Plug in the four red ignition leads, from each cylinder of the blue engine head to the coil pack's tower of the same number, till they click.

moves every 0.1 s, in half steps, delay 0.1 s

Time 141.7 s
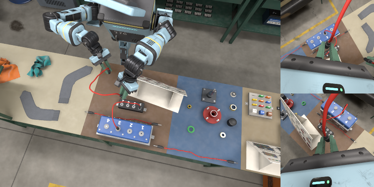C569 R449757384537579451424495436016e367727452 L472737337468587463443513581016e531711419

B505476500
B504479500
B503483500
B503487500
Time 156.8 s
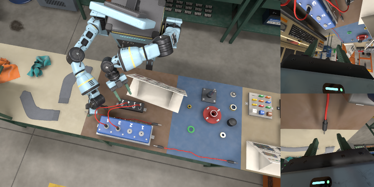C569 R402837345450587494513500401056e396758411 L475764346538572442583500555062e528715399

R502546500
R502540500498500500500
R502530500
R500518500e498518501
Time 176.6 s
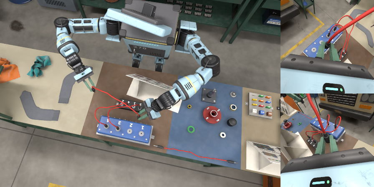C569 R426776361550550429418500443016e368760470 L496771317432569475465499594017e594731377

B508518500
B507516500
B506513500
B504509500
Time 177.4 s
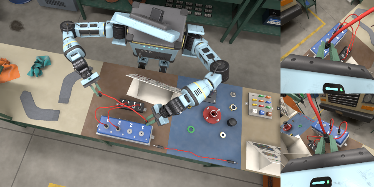C569 R436776354550550429418500443016e378760463 L505771310432569475465499594017e604731370

hold
hold
hold
hold
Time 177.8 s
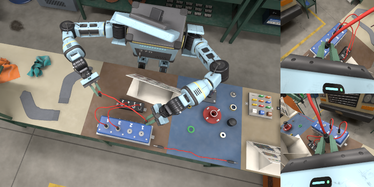C569 R435776354550550429418500443016e378760463 L505771310432569475465499594017e604731370

hold
R510520509 L479516503
R522544518500502500500 L458534504500500498500
R536566520 L449550499
R551580517 L450556493
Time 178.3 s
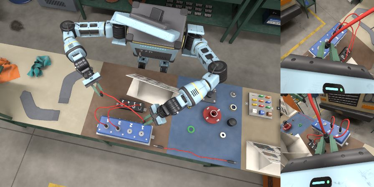C569 R438780356549550429418500443016e378761464 L501774310433570475465499594017e600732369

R561586514 L455562490e455524482
R560586509 L455562489
R558584507e501514463 L453562490
R556584506500498498500e505518456 L453560492
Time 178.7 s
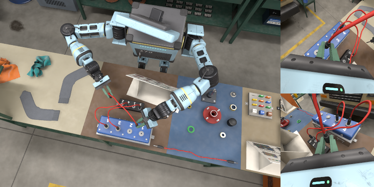C569 R450799359549550429417500444016e378765460 L490787308433570476465499594017e590738365

R549578500 L459556491
R538570495 L467552492
R527552490 L477536492
R517536490 L485524494
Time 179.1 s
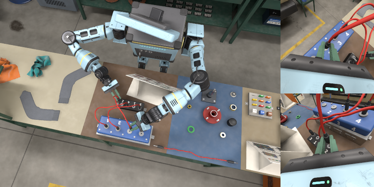C569 R460816359550550429418501443016e380771451 L481800306433570476465499594017e580746362

R508518494 L492512498
hold
hold
hold
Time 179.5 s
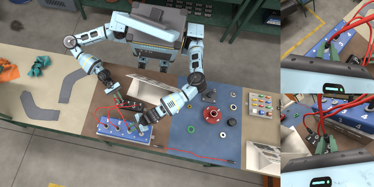C569 R462821357549550429418501443016e381775448 L479803305433570475465499594017e578748362

R502512499 L498512501
R502524499 L495522503
R502524499 L497524503
R500516500 L500516502
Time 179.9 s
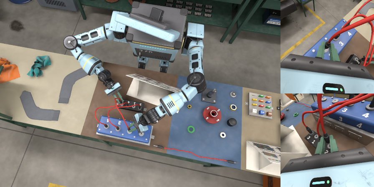C569 R463824357549550429418501443016e381776447 L478806306433570475465499594017e578750362

R500514502 L500514500
R500514500 L500514500
R500514500 L500514500e498500501
R500514500 L500512500
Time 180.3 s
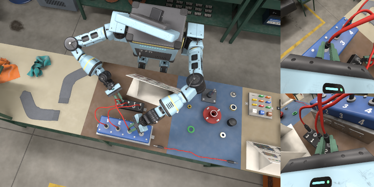C569 R463827357549550429418501443016e381779447 L478809306433570475465499594017e577752361

L500506500
R500502500
hold
hold
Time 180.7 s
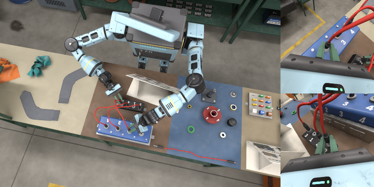C569 R463829357549550429418501443016e382780447 L478811306433570475465499594017e577752361

hold
R500514500 L500514500
R502528500500500502500 L500528500
R502538500 L498534500
R502538499 L498538500
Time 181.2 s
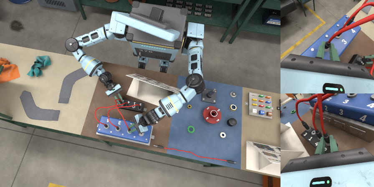C569 R463831357549549428417499444017e382781447 L478813306432569475464499593017e577753361

R502546499 L498540500
R503544497 L498546500
R502530499
hold
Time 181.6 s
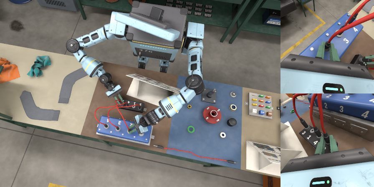C569 R463834357550548427418499443017e382784448 L478816306432568474464500593017e577756361

hold
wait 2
R502514499504500501500 L498512500500502498500
R502500499501500502500 L498498500500500500500
R502498500 L498496500
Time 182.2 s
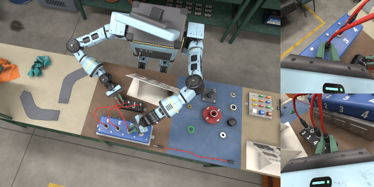C569 R463834358549547427417499444016e382785448 L478816306431568474464500593017e577756361

R502496500
R502496500498500500500
hold
hold
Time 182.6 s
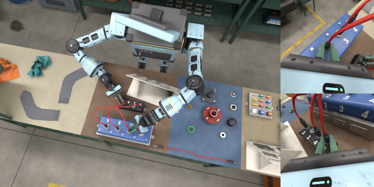C569 R463834358549548427417499444016e382785448 L478816306432569474464499593017e577755361

R502496500498498500511 L500496500500500502511
hold
R500500500500500500500
hold
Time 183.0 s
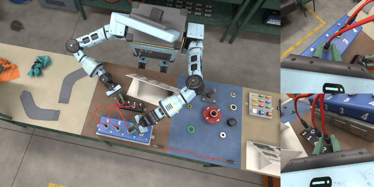C569 R463833357550547427418498443027e382784448 L478815306432568474464500593028e577755361

R498502501 L502502500
R487488517501498502500 L517486506499502498500
R476470531502496507500 L534470511498504493500e526458505
R470454536503492513500 L542462513495508486500
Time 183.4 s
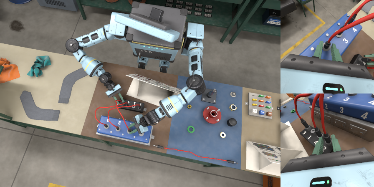C569 R462832359550548428418498443027e381783450 L479814306432568474465500594028e579753361

R471446532504488517500 L542466515497510481500
R473440524503486519500 L539470510495512478500
R477440517505484522500 L531476506496514476500
R481438510507482522500 L526480505496514476500
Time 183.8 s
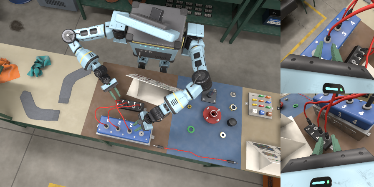C569 R455820366549555432423490437027e378770458 L488806309439576476472508596028e584743363

R483434504508480525500 L522482502494514474500
R485430502508480527500 L518484501493514471500
R488430499507480529500 L517488498493516471500
R489430495507480529513 L515490498493516471518e467482508
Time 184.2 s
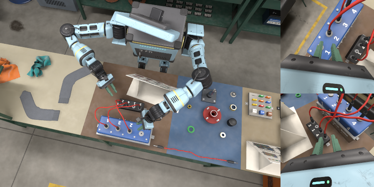C569 R452806368546567442436480426027e378762459 L493802310453585479485516598028e582739364

R488432491507480529500 L513492497493516471500e464480511
R488432489507478529519 L512492495493516471531
R490434489508478527500 L512492495493516469500
R493436488508480527510 L510496494493514469521
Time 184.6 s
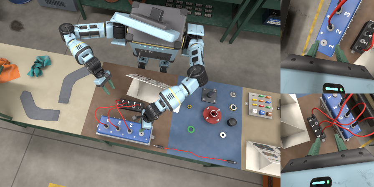C569 R449790366539579453454472416052e380754452 L497800309469593479502523597059e575736366

R491434485505480528500 L508494494491514471500
R491434485505480528500 L508496494491516471500
R493442486506482524500 L508496494494514476500
R495450486505486522500e524458469 L506498493495512478500
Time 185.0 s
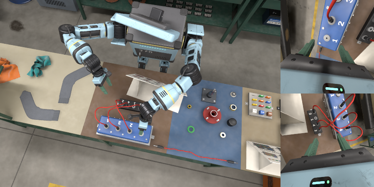C569 R447776364528588462475469408062e385744443 L499799308488596476519526595080e566735368

R497462489504490517500e522462477 L503498495496508483500
R498474493503492511500 L500500498497506489500
R497488495 L500500498
R499496498
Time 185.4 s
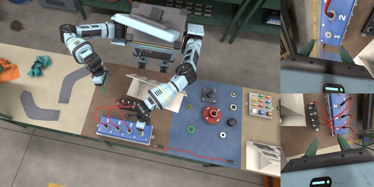C569 R447767362520592468487470406062e389737437 L500798307499596473529526592080e560736369

hold
hold
hold
B500502500
B500505500
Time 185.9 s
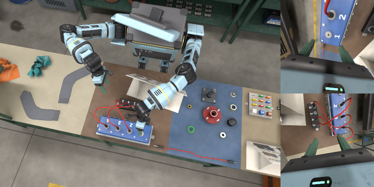C569 R446766361520593468488470406062e390737437 L500798307499596473529526592080e560736369

B500509500
B501512500
B501514499
B501516499
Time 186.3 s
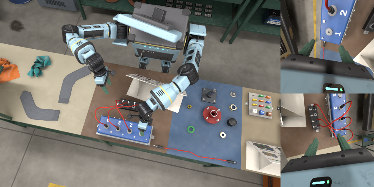C569 R451766360520593468488470406062e393737436 L504798306499596473529526592080e563736368

B501519500
B501522500
B502524499
B502526499
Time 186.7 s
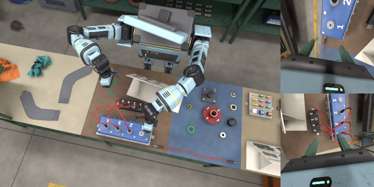C569 R459767358520593468487470406062e401737434 L512798304499596473529526592080e571736366

B502528499
B502530499
B502532499
B502534500
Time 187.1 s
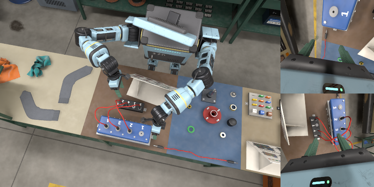C569 R470767355520593468487470406062e412737431 L523798300499596473529526592080e583736363

B502535500
B502536499
B502537499
B502538499
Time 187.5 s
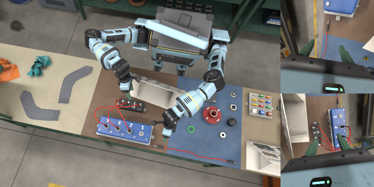C569 R485767351520593468487470406062e427737428 L538798296499596473530526592080e597736359

B502538499
B503539499
B503539499
B502539499
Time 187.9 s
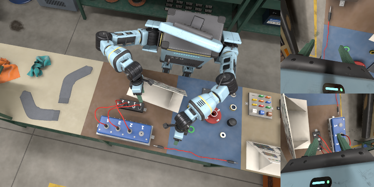C569 R502766347520593467487470406062e444737423 L554798292499596473530526592080e613736354

B502539499
B502539499
B503538499
B503537499
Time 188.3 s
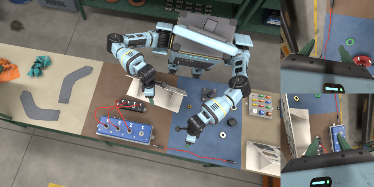C569 R518766342519593467486470406062e460737419 L571798287499596473530526592080e630736350

B502536499
B502535499
B502534499
B502533499
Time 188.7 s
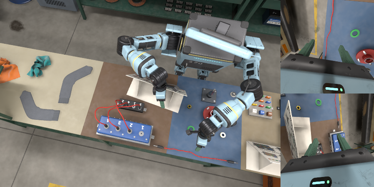C569 R533766338519593467486470406062e475737415 L585798283499596473530526592080e645736345

B502531499
B502529499
B501526500
B501524500
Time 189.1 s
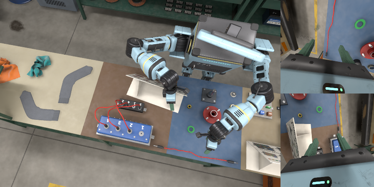C569 R546767335519593467486470406062e489737412 L598798279499596473531526592080e658736341

B501522499
B502520499
B501517500
B501514500
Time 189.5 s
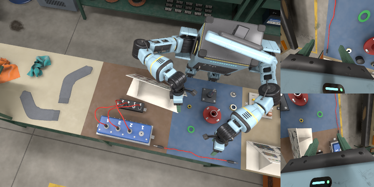C569 R555766332519593467486470406062e498737409 L607798277498596473531526592080e667736338

B501512500
B501509500
B500506500
B500504500
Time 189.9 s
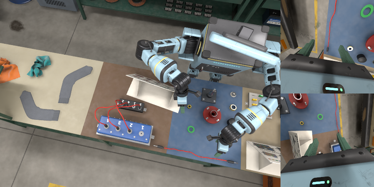C569 R559766331519593467486470406062e503737408 L611798275498596473531526592080e672736337

hold
hold
hold
R491518485502492507500 L517512498498502491500
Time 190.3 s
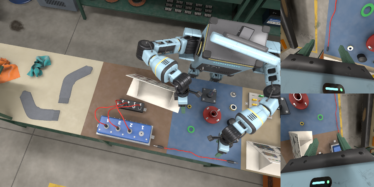C569 R560766331519593467486470406062e504737408 L612798275499596473531526592080e673736337

R486538467504484516500 L536524497496504483500e512510493
R488554451505482522500 L549534486493508478500
R492562442506480526500 L556538475492514473500
R490570442508478527500 L560544474493516469500e512528487
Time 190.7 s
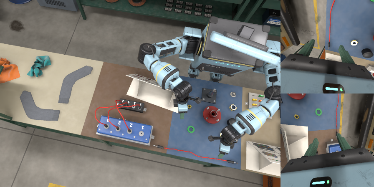C569 R557775323511595472500472404062e507737402 L620803273510595469539525589080e675738335

R490566442505478528500 L558540474493516469500e516532486
R490566442505480528500 L556542475493516471500e514532485
R490566442505480528500 L554542475493516471500e514534487
R490570442505480528500 L555544473493516471500e514538487
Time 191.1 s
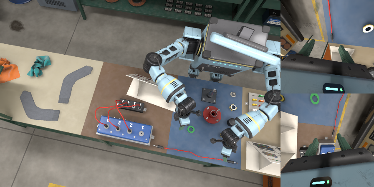C569 R555790310495597478521479404062e515740388 L633813267527589462554518582080e678744332

R490572442505480528500 L554546475493516471500e513536489
R492572444505478528500 L552548474491516471500e514544487
R491572448505478528500 L547550477493516471500e513550489
R493572457504482526500 L542552482494514474500e508550492
